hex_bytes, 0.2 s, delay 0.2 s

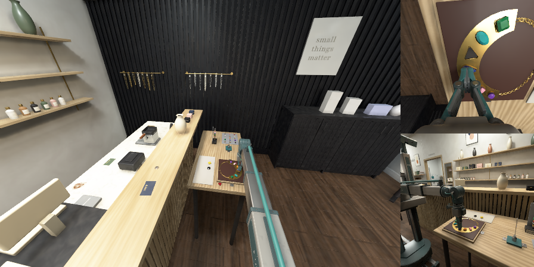R 310 747 783, 0 100 0, -99 0 17, 0. Camera 795, 0 49 87, 100 0 0

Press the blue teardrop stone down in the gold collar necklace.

80180084D800800800FF1
